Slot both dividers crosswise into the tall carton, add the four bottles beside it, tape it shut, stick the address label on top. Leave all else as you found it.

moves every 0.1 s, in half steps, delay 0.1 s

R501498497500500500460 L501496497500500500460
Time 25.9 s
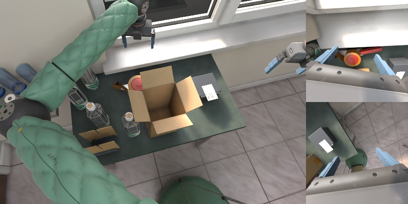C566 R622634344500600500600500499110e738598297 L484655389500600500600500499110e415611283

R501492497500500500460 L501486497500500500460
R501482497500500500460 L501470497500500500460
R504472498500500500460 L501450493500500500460
R504468498500500500460 L498436487500500500468
R503466496500500500477 L492428473
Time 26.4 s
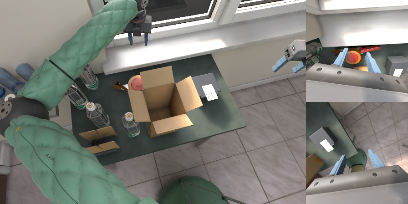C566 R623630344500600500600500499057e738597298 L484649388500600500600500499044e414610283

R501466497 L487422453
R501468497 L479424432
R501470497 L474422422
R501478497 L475436428
L483452446
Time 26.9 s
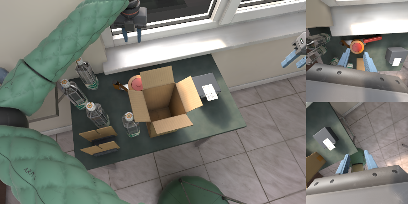C566 R622623343500600500600500499044e737594299 L479630374500600500600500499040e407602275

L492472469
hold
hold
hold
hold
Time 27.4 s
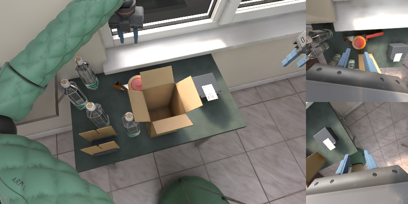C566 R623623344500600499600500499044e737593299 L477626369500600500600500499040e403599270

L502496495
R503496496
R504494494
L502496499
hold
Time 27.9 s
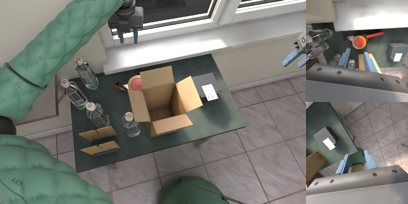C566 R623622343500600500600500499044e737593299 L477626368500600500600500499040e403599270

hold
hold
B495501504
B484504514
B469507527
B456510539
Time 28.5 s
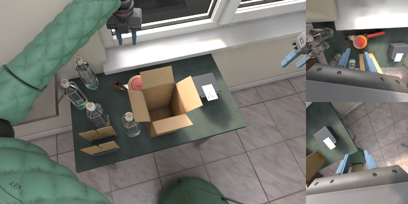C566 R620623342500600499600500500044e735593299 L474626366500600499600500500040e401599264

B446512547
B439513554
B438513555
B442513551
B448512546
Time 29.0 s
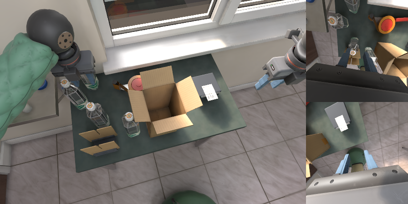C566 R589621317501600500599499517044e710593296 L441625316501600500599499517040e386599207

B460509536
B474506524
B488503511
hold
hold
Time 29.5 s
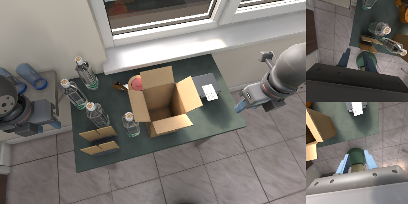C566 R571622301501600500596499527044e694593291 L424625284500600500596499527040e382600170

hold
hold
hold
R504494494
hold
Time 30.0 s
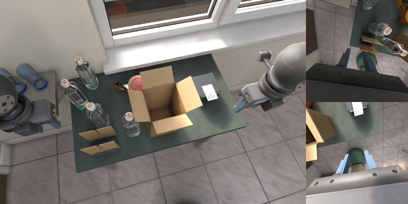C566 R571622301501600500596499527044e694593292 L424626284500600500596500527040e381599168

hold
hold
R499498498 L502498499500502500500
R480496492500494500500e476486516 L501506497502512495500
R455496488500486500500e454474529 L500520496505526487500
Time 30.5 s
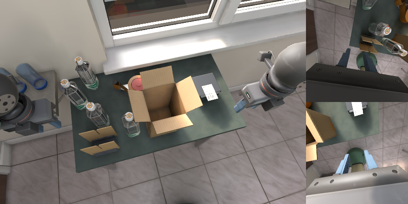C566 R571622301501600500596500527044e694593292 L424626285500600500596500527040e381599169

R418496486500476500500e417478544 L496542497510546475500
R388496482500468500500e385498552 L495560498518564467500
R373498479501464502500e369506551 L496568500526572466500
R368496478501462502500e365506546 L496568500532574465500
R374496478501462502500e370472539 L497562499537572465500
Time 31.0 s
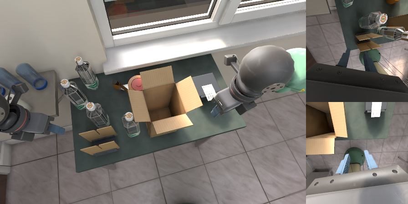C566 R549622298501600500588500548044e672589302 L423638284523597506596478483040e380602159

R374496478501462502500e368462534 L499564498542572467500
R377494479501464502500e371472526 L497562499546568471500
R375496480501462502500 L496562500551564472500
R373496479501462502500 L496562500557562471500
R380496480500464500500 L498560501558556473500
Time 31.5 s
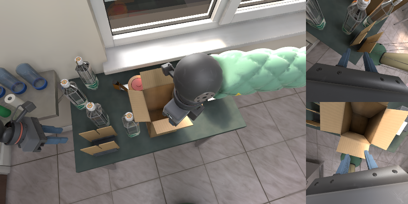C566 R516622293500600500567500574044e639583310 L422655285556581515558474423040e381610150

R404498484500472500500 L507554501549542481500
R434496487501480502500 L517544503536528487500
R471496494 L526530503520514495500
L529522504
L520512504500502500500
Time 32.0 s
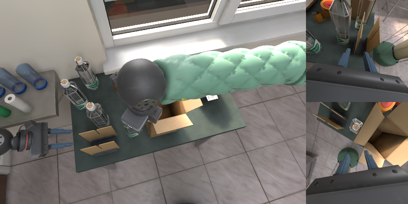C566 R493622289501600500550500587044e617582310 L423669286574564521527500404040e385621148

R504496498 L510506502
hold
L501498497
hold
hold
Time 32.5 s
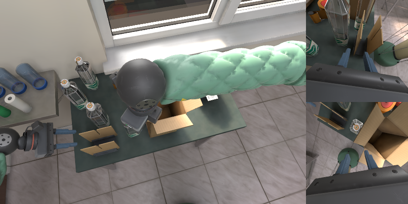C566 R493622289500600500550500587044e617582310 L426671286574564520526500404040e386623148

hold
hold
hold
R502498499 L503494496
L505492496
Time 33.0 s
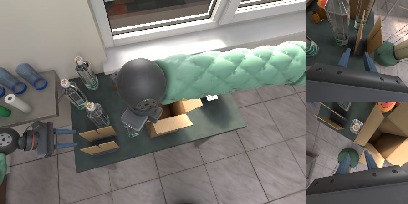C566 R493622289500600500550500587044e617582310 L426671286574564520526500404040e386623149

hold
L504496498
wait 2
L510502502
L520512504
L529522506501500502500
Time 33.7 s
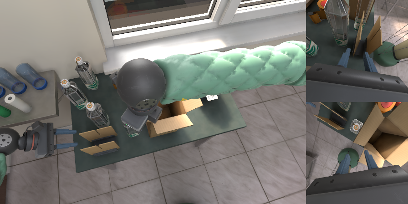C566 R493622289500600500550500587044e617582310 L426671286574564520526500404040e386623149

L533526509
L536526510
L537526509e514524524
L532524507
L524518504
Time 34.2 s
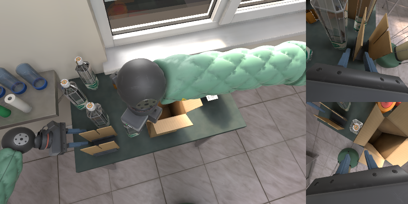C566 R493622289500600500550500587044e617582310 L435678289574565520526500403040e388628151

L519512502
hold
L504498500
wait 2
L502496499500500500460
hold
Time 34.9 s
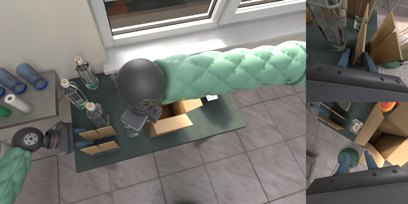C566 R493622289500600500550500587044e617582310 L438681290574565520526500404040e389629153

hold
hold
hold
hold
L503492496
L503474496
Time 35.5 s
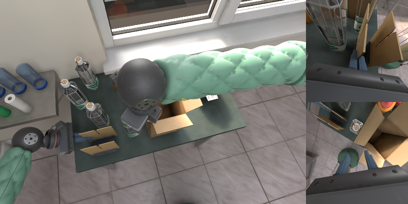C566 R493622289500600500550500587044e617582310 L438681290574565520526500404002e389630153

L503454496
L504436498
L504430498500500504500
L500434496502502514500
L499440494504504531500
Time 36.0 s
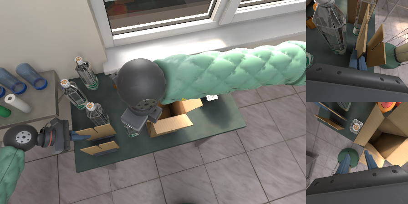C566 R493622289500600500550500587044e617582310 L438671290573565520527500404002e387626152

L500450491510506557500
L498454490516508576500
L495450489521512587500
L495450489524516584500
L494446492526518583500e493472519
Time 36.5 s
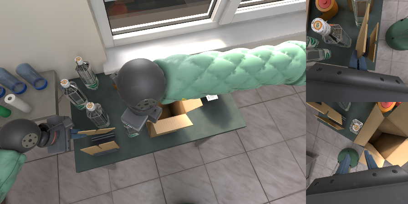C566 R493622289500600500550500587044e617582310 L437658288533591525515522403002e383613152

R502498499 L495444494529522584500
L496440495530524583500
L499440494531526580500
L503440492533526579500
L506442490535526579500
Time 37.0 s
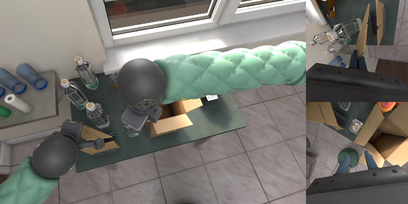C566 R493622289500600500550500587044e617582310 L436645286474584548472541413002e381607154

L513450485538526580500
L521458479540526579500
L527472474541524572500
L531480472542522566500
L531488472544518561500
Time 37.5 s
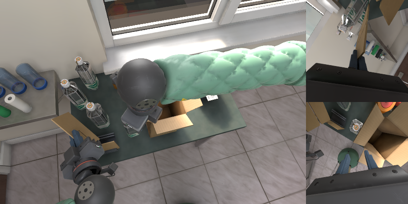C566 R493622289500600500550500587044e617582310 L439633282447535577429532437002e381609149

L529492473545516558500
L531500472548516555500
L531506472551518551500e509528487
L531510472554518548500e509530496
L531512472557520541500e512534506
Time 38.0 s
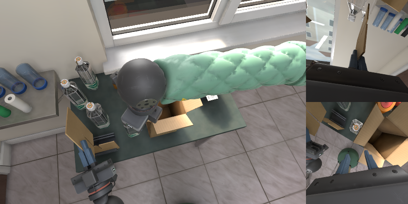C566 R493622289500600500550500587044e617582310 L447632275456475586410512458002e383615143

L531516472557520537500e513538514
L523522478539516526500
L516528486518508514500
L506520495
L505508497
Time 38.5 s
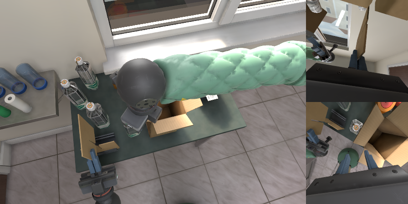C566 R493622290500600500550500587044e617582310 L452638269480436574404500473002e385622144

L504500498
hold
hold
hold
L502508499
L502520499
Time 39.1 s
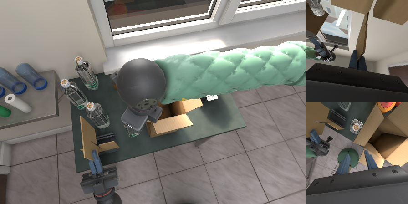C566 R493622289500600500550500587044e617582310 L453639269480436574404500473002e386623144

L504532500
L504538500
L504556498
L502570499
L502572499e519538522
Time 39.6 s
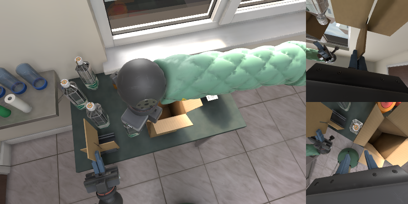C566 R493622289500600500550500587044e617582310 L453649270480436574404500473002e388628145

L502564499
L502560499
L502560499
L504548498
L502534499
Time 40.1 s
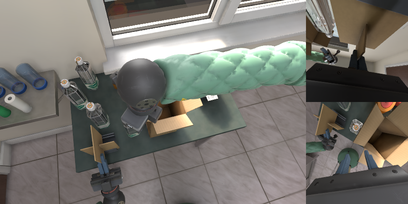C566 R493622289500600500550500587044e617582310 L453667270480436574404500473002e392636149

L502516499
L504502498
hold
hold
L502496499502500499522
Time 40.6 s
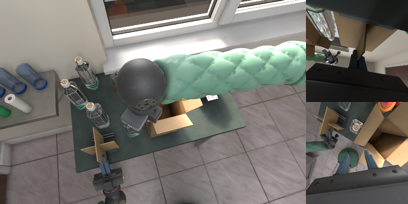C566 R493622289500600500550500587044e617582310 L453672270480436574404500473002e393639149

hold
hold
hold
R506496499 L502496495
R520496506503504501500 L509494476
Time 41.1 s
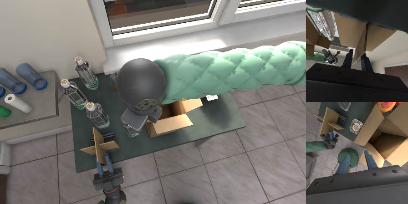C566 R493622289500600500550500587044e617582310 L453671270479436574404501473024e394639149

R543496515508510503500 L516488455e493490486
R575496528513520505500 L524476433e489482477
R603496540517528508500 L530460428e486476471
R617496546518532509500 L532430456e487474482
R617496546519532511500 L530402499e487472500
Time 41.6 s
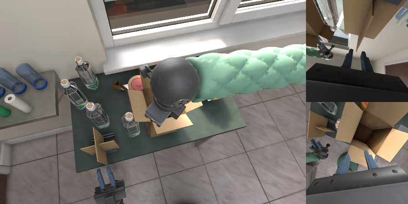C566 R510621296497599510563494578044e633581310 L458666256479436574404501473024e391635144

R616498549520532510500 L526382532e487472515
R617498551519532511500 L526378545e489476523
R616498549519532513500 L524378551e490478529
R617496546518532514500 L519392549496500497500e492482530
R616494544518530516500 L504428545479500479500e494484520
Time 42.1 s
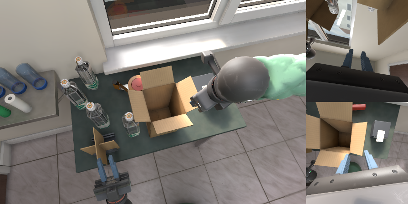C566 R539622309491595529583491555044e666581305 L464637266479436574404501473024e388628146

R614494545517530516500 L490470540462500456500e497492508
R612496544517528516500 L481496535449496440500e500498504
R603496540516526515500 L481510529450494437500
R583496531513520514500 L478516528449490435500
R562498524510516511500 L474518525451484435500
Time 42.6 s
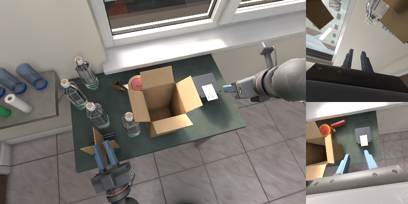C566 R567621320488589544595497532044e696583292 L460632275458478588411530465024e387625148

R538498515505510506500 L474518519451480435500
L472520511453476438500
L471518505452472436500e501490548
L469518499450466437500
L466516494449462438500
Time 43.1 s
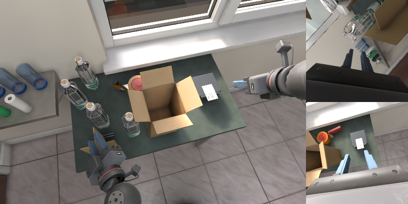C566 R573621323487587548596500527044e705584286 L453637280447541574446551433024e387624156

L467514487447456439500
L470512483446450442500
L474512482443446445500e513498565
R502498499 L478516482443446450500e501462564
L482516484452454463500e493446550
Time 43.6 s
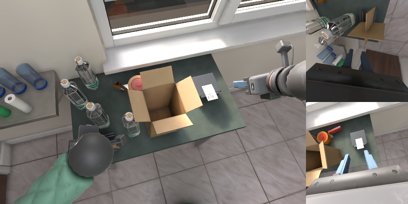C566 R573621323487587548596500527044e705584286 L445641277462590522504525403024e389623169

L485522487462464476500e494456538
L491528491478478486500e493464523
L497532495e494472510
L501522497e494476507
L502510499e497484508
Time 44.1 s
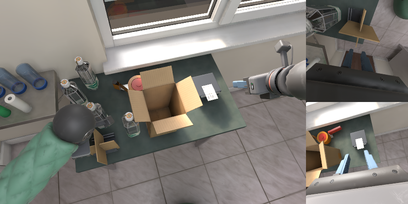C566 R573621323487587548596500527044e706584286 L442648275475597493527500404024e386611175

L502502499e500490509
Le500490509
hold
hold
hold
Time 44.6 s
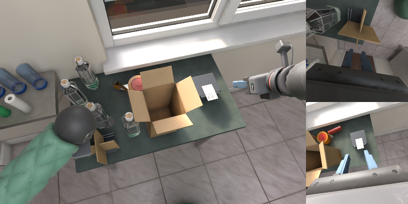C566 R573621323487587548596500527044e706583286 L442649275475597494527501404024e385607175

hold
hold
hold
R501498497 L499498498
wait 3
L502512499500500500520
L502528499
L503542501
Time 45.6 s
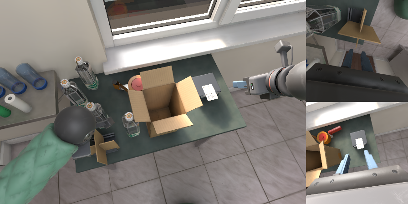C566 R573621323487587548596500527044e705583286 L441650275475597494527501404024e384607174

L503548501
L503552501500502500500
L504554500
L510540502
L514526502
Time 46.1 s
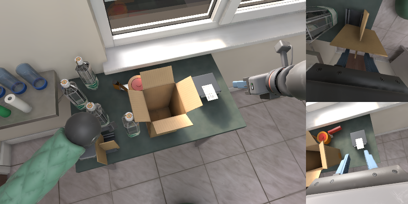C566 R573621323487587548596500527044e705584286 L442663276475597493526500403044e386612174

L512512501
L506504499
hold
L502498499
hold
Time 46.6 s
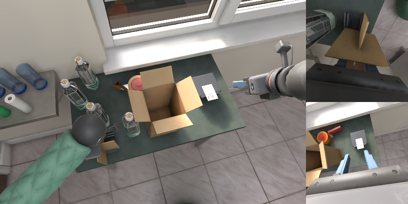C566 R573621323487587548596500527044e705584286 L444668276475597494526500403044e387614175

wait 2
L501496497500500500460
L501496497500500500460
L502496499500500500460
L502498499500500500479
hold
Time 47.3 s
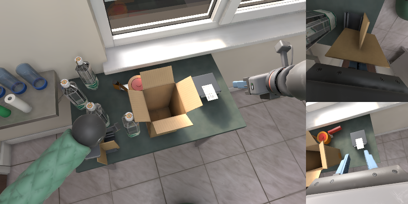C566 R573621323487587548596500527044e705584286 L444667276475597493526500403003e387614175

hold
L502490499
L502474499
L502460499
L502450499
L502442499
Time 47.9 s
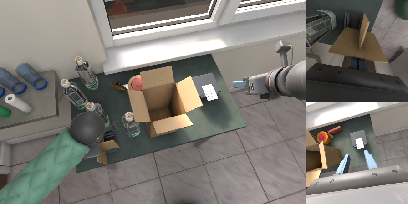C566 R573621323487587548596500527044e705584286 L444664276475597493526500403002e387613175

L502432499e498472519
L504422500e494450525
L508414503e492446526
L513398505502500499500
L520386508504500498500
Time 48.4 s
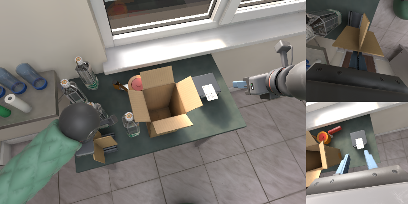C566 R573621323487587548596500527044e705583286 L444646277475597494526501403002e384603178

L522376509505500497500
L523372511505498497500
L526376512505498497500e510456549
L535376517505500497500e510434555
L552388526505500497500e516424566
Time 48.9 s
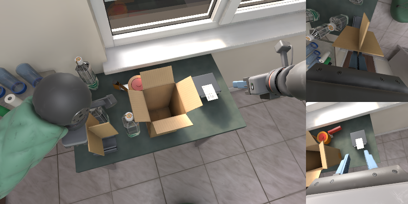C566 R573621323487587548596500527044e705584286 L449617280477597498527504404002e385593186

L573404536505500497500e529434584
L593428547505500496500e537430593
Re493508503 L605456554505500496500e543408590
L611478556505500497500e547392584
L615488556505500497500e557378583
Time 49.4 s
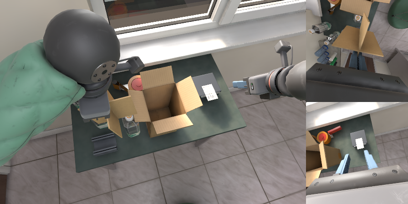C566 R573621323487587548596500527044e705584286 L468596290480598502527507404002e391573204

L614496554505500497500e564404585
L611498556507500497500e571448590
L600510552e565492586
L576524539505500496500e552514568
L546534522
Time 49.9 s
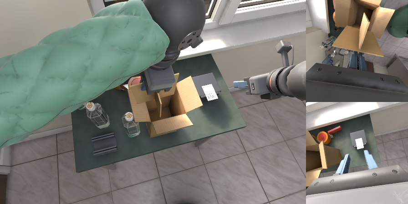C566 R574621323487587548596500527044e705584286 L496595305481598506527511404002e407552225

L519534507
L504528498
L500516496
hold
hold
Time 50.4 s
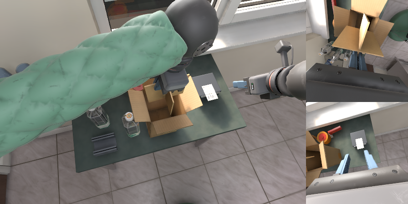C566 R573621323487587548596500527044e705584286 L502603308482598507527512404002e410556230

L499498498
hold
hold
hold
hold
R498496496
